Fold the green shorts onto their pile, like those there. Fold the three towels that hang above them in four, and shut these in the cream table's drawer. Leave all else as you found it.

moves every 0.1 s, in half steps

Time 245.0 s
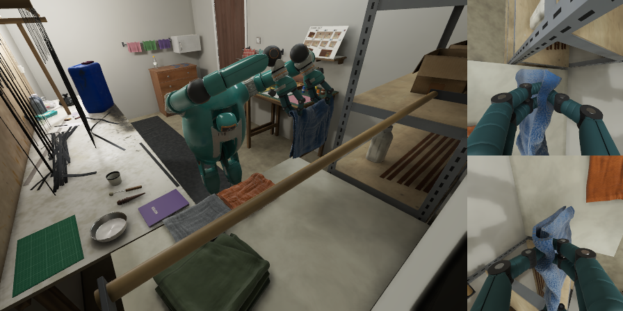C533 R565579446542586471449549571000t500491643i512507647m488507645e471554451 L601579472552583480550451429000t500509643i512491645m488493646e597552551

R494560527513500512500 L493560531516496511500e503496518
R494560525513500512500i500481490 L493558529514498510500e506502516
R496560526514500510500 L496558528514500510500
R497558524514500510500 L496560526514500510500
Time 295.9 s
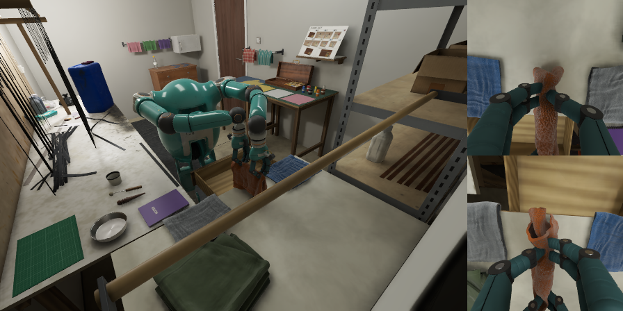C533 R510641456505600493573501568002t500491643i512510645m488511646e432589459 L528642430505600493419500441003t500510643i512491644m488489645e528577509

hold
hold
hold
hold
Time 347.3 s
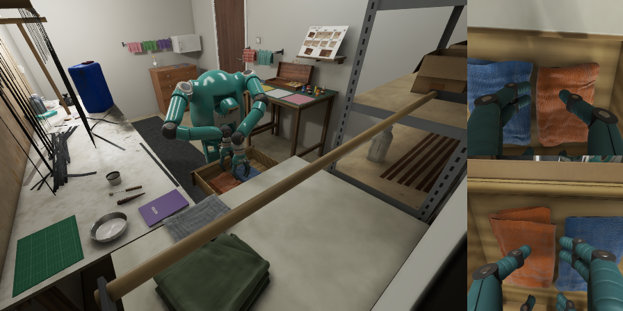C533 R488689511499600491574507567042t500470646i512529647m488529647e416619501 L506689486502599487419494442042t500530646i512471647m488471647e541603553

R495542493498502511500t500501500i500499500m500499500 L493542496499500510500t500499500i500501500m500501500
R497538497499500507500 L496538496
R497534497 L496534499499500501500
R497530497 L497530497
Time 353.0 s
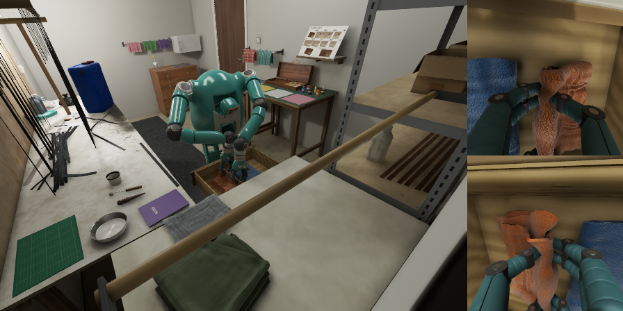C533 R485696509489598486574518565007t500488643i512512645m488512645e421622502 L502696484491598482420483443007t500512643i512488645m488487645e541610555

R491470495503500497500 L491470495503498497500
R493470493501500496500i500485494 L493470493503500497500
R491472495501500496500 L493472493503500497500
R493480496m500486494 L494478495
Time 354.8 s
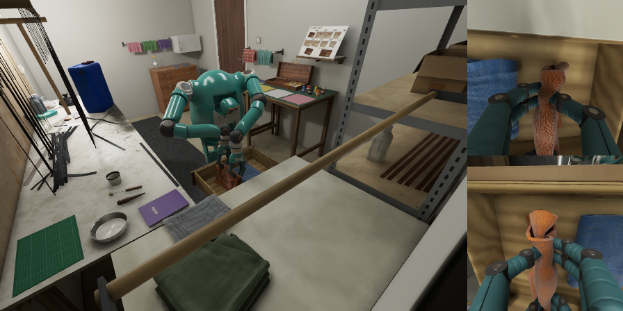C533 R483682507494599487574513566007t500488643i512512645m488512645e414614500 L500682482496599484420487442007t500512643i512488645m488487645e539602552

R499466499500500497500t500518491m500485494 L500466497
R497464497500500497500 L500466497501500496500
R498464496500500497500e490474493 L500466494501500496500
R498468496501500496500 L500466494498500496500
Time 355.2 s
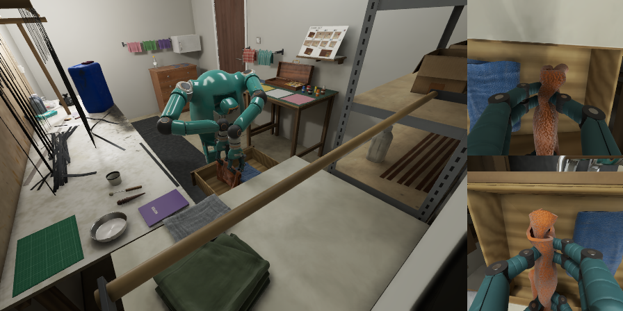C533 R482675506496599487574511566007t500488643i512512645m488512645e412610499 L500675481499599484419490442007t500512643i512488645m488487645e539597552

R499468499 L501468496498500496500
R499470499500500497500 L500472497
R499480499 L500478497
R500488500 L501486499501500499500
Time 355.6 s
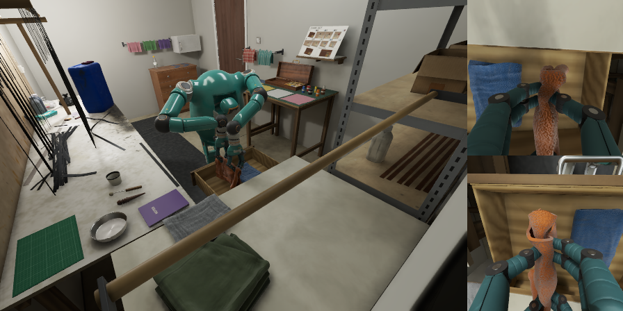C533 R482670505498599487575510566007t500488643i512512645m488512645e410606498 L500670481500599484419491442007t500512643i512488645m488487645e539593551

hold
R500498500
hold
hold
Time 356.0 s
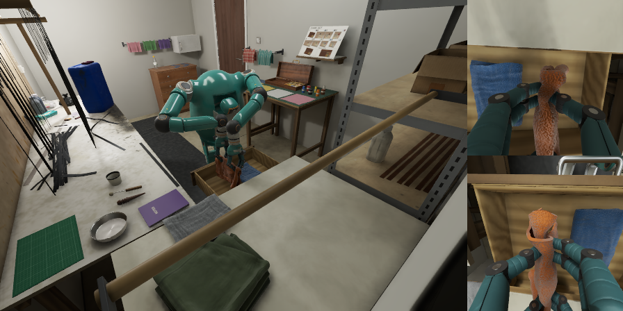C533 R482669505498599487575510566007t500488643i512512645m488512645e410606498 L500669481501599484419491442007t500512643i512488645m488487645e539592551

hold
hold
hold
hold
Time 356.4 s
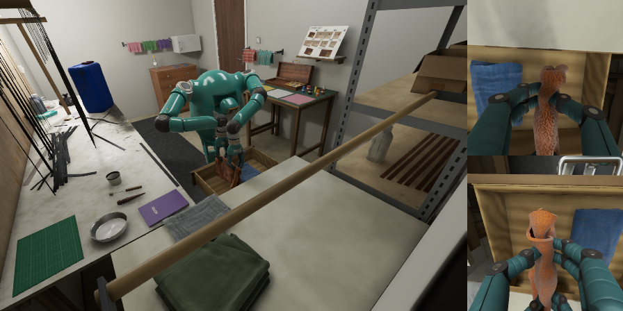C533 R482669505498599487575510566007t500488643i512512645m488512645e410606498 L500669481501599484419491442007t500512643i512488645m488487645e539592551

B501496500
B502489500
B503481500
L496502496 B503475500
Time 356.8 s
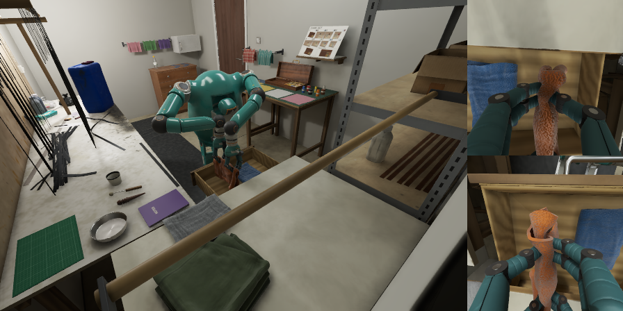C533 R478669502498599487575510566007t500488643i512512645m488512645e407606495 L496669477501599484419491442007t500512643i512488645m488487645e535592549

B504470500
B504468500
B504468500
B504470500
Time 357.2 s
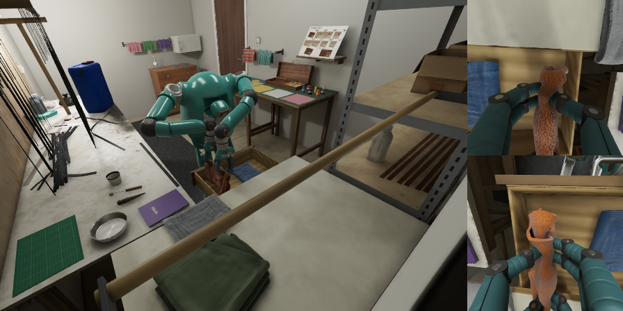C533 R467669494498599487575510566007t500488643i512512645m488512645e396606488 L484669469501599484419491442007t500512643i512488645m488487645e524592541

B504474500
B503479500
B502486500
hold
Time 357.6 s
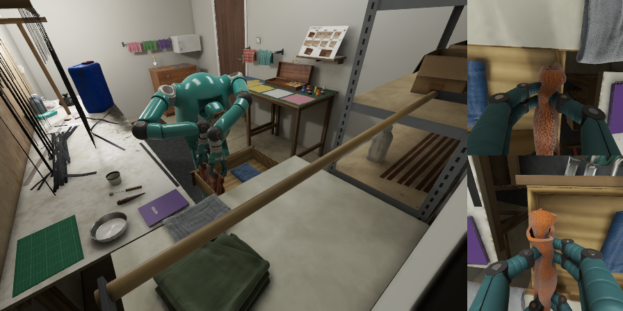C533 R460669489498599488575510566007t500488643i512512645m488512645e388606482 L477669464501599484419492442007t500512643i512488645m488487645e516592535

hold
hold
hold
hold
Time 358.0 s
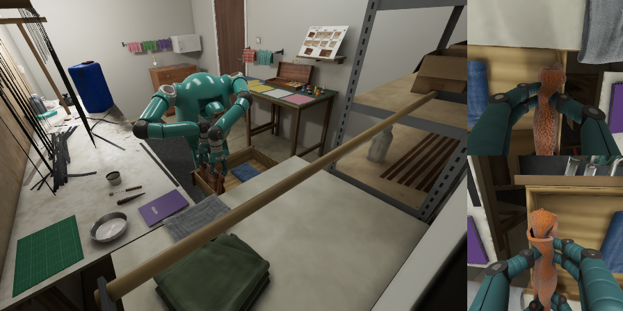C533 R460669489498599487575510566007t500488643i512512645m488512645e388606482 L478669465501599484419491442007t500512643i512488645m488487645e516592535

hold
hold
hold
R500500500 L500500500
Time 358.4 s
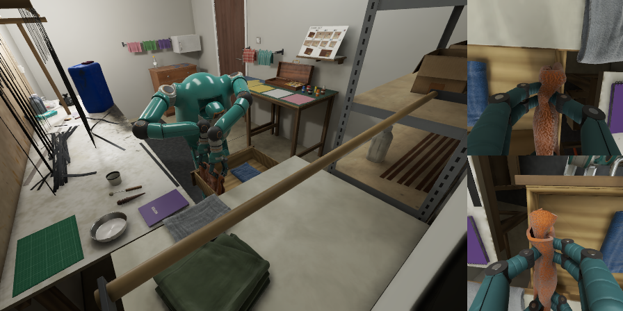C533 R460669489498599487575510566007t500488643i512512645m488512645e388606482 L478669465501599484419491442007t500512643i512488645m488487645e516592535

hold
hold
hold
hold
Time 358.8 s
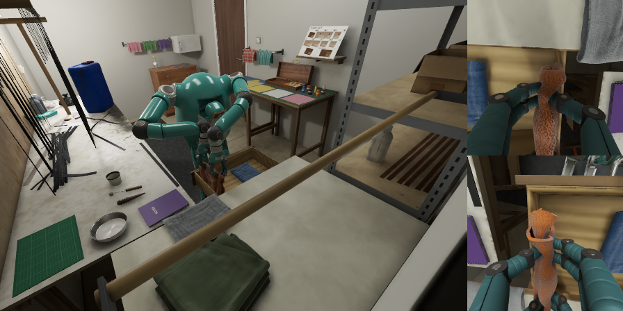C533 R460669489498599487575510566007t500488643i512512645m488512645e388606482 L478669465501599484419491442007t500512643i512488645m488487645e516592535

hold
hold
hold
hold
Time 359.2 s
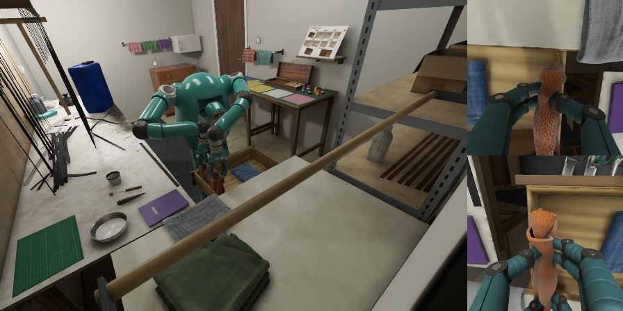C533 R460669489498599487575510566007t500488643i512512645m488512645e388606482 L478669465501599484419491442007t500512643i512488645m488487645e516592535

hold
hold
hold
hold
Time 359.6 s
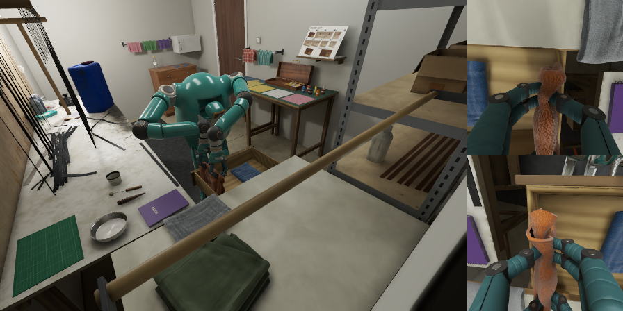C533 R460669489498599487575510566007t500488643i512512645m488512645e388606482 L478669465501599484419491442007t500512643i512488645m488487645e516592535

hold
hold
hold
hold
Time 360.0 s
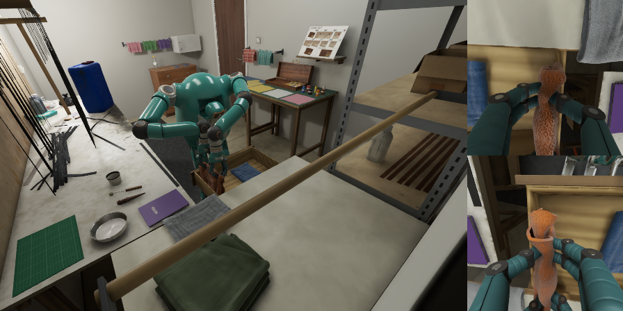C533 R460669489498599487575510566007t500488643i512512645m488512645e388606482 L478669465501599484419491442007t500512643i512488645m488487645e516592535

hold
hold
hold
hold
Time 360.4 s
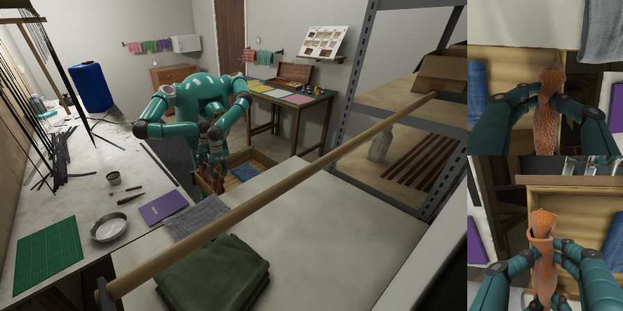C533 R460669489498599487575510566007t500488643i512512645m488512645e388606482 L478669465501599484419491442007t500512643i512488645m488487645e516592535

hold
hold
hold
hold
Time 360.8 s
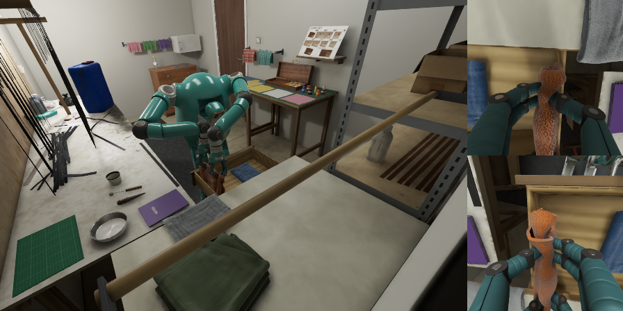C533 R460669489498599487575510566007t500488643i512512645m488512645e388606482 L478669465501599484419491442007t500512643i512488645m488487645e516592535

hold
hold
hold
hold
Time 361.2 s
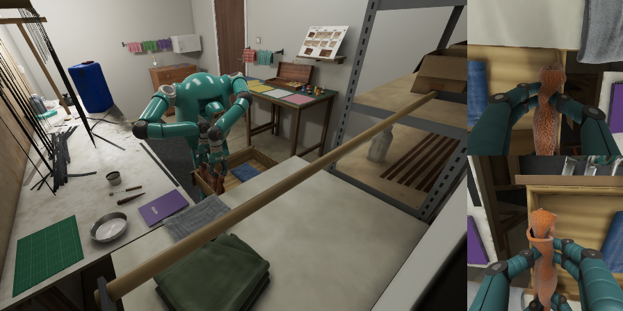C533 R460669489498599487575510566007t500488643i512512645m488512645e388606482 L478669465501599484419491442007t500512643i512488645m488487645e516592535

hold
hold
hold
hold
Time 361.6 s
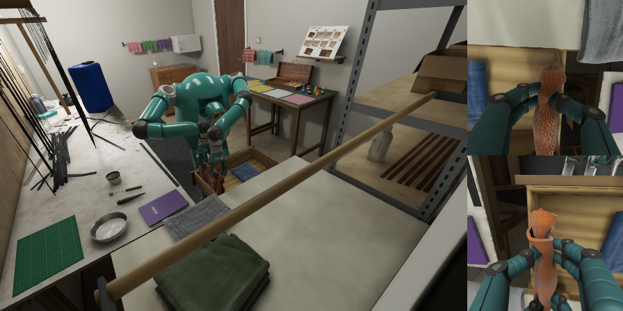C533 R460669489498599487575510566007t500488643i512512645m488512645e388606482 L478669465501599484419491442007t500512643i512488645m488487645e516592535

hold
hold
R500502500 L500502500
R500508500499500501500 L500508500499500501500
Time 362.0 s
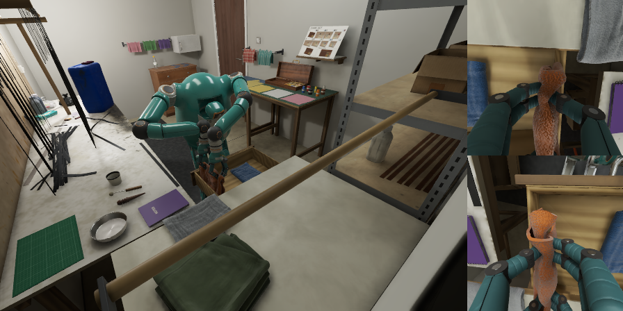C533 R460669489498599487575510566007t500488643i512512645m488512645e388606482 L478669465501599484419491442007t500512643i512488645m488487645e516592535

R501514501 L503514500
R503520503497500503500 L506520503499500504500
R506524505497500506500 L507524504497500506500
R509524508497500506500 L512524505497500506500
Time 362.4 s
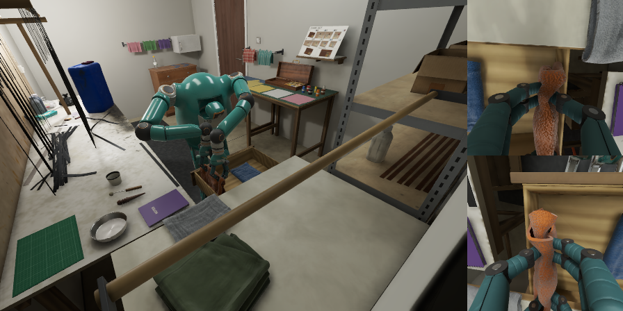C533 R461674490495599486574514566007t500488643i512512645m488512645e391608482 L478674465497598482419488442007t500512643i512488645m488487645e519595536

R515518511496500504500 L516520509497500506500
R518516513496500504500 L521516513497500506500
R524512519496500504500t500519491 L528512520497500506500
R531508522496500504500 L532510524496500504500
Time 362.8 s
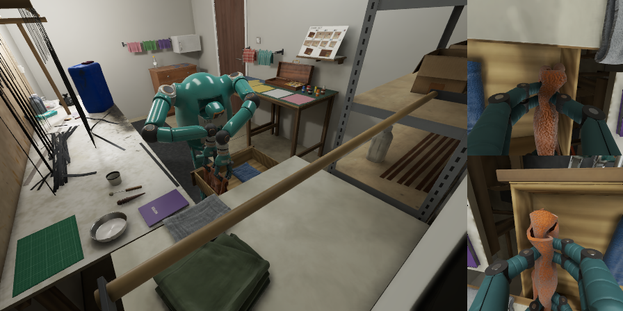C533 R466677493491598483574518565007t500488643i512512645m488512645e398612483 L483677469494598480420483443007t500512643i512488645m488487645e527596538

R535508526497502506500 L535510526496500504500
R535512526496502507500i500484494 L534510525496502507500
R534514525496500504500 L532514524497502506500
R531518522497500503500 L531518522497500503500
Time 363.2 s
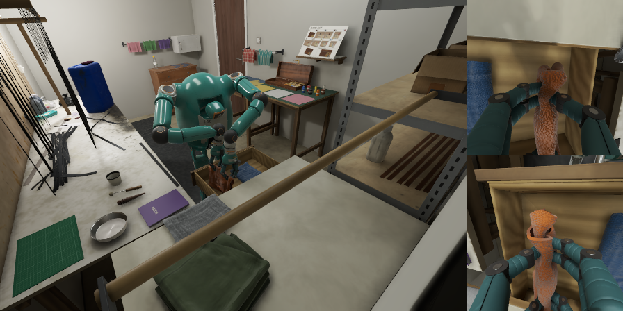C533 R473680498487597480573523564007t500488644i512512645m488512645e409615484 L490680474490597478420479444007t500512643i512489645m488487645e539596542

R529522521497500503500i500484493m500485494 L529522521497500503500
R529524521496500504500t500520490 L529524521497500506500
R528528520 L529528521
R525530520499500501500m500485494 L528530520497500503500
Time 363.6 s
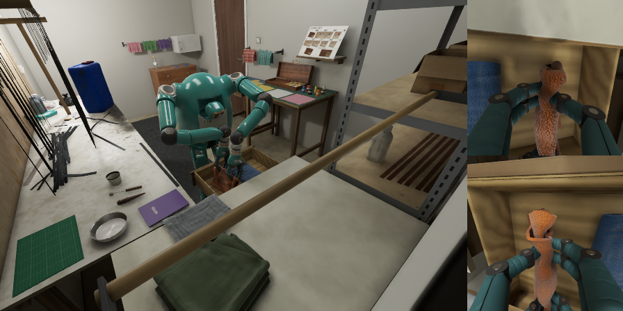C533 R479685502485596479573526564007t500488644i512512645m488511645e418619487 L497685478487596476421475444007t500512643i512489645m488488645e546598546

R524530519499500501500 L525532517i500515494
R522532517 L522532517
R521532516m500484493 L521530516
R518530513 L519530515
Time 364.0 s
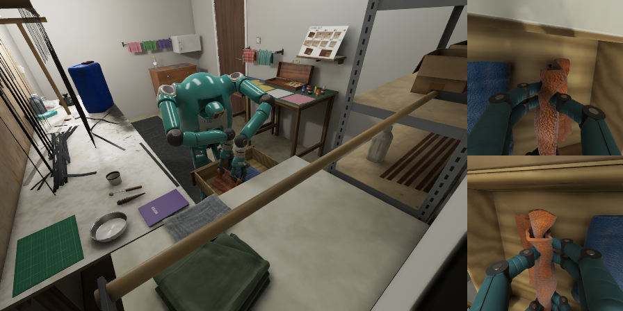C533 R484692506484596478572527564006t500488644i512512645m488511645e424623491 L501692482487596475421475444007t500512643i512489645m488488645e550602549

R516526512 L516526512t500481491
R513524509 L513524509
R512522508 L510520507
R509520508 L510520507
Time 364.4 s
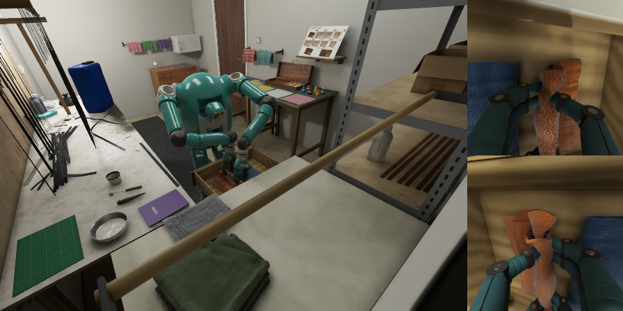C533 R487697508484596478572526564006t500488644i512512645m488511645e427626493 L504697484487596475421475444007t500512643i512489645m488488645e552605551

R507514507 L509516505i500516493
R504510504 L506512503m500516493
R501506501 L504506501
R501504501 L501504501
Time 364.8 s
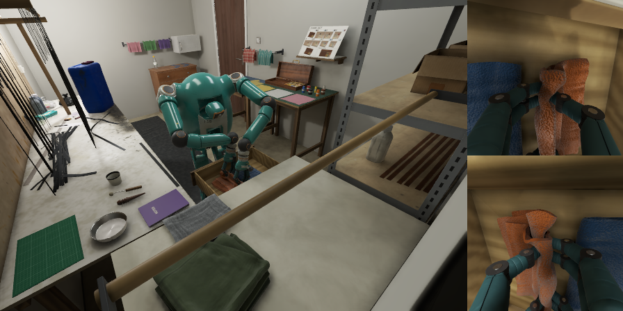C533 R488699509484596478572526564006t500488644i512512645m488511645e428627495 L505699484487596475421475444007t500512643i512489645m488488645e552606551

R500502500
hold
hold
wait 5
R503502503497500503500 L501500501499500501500
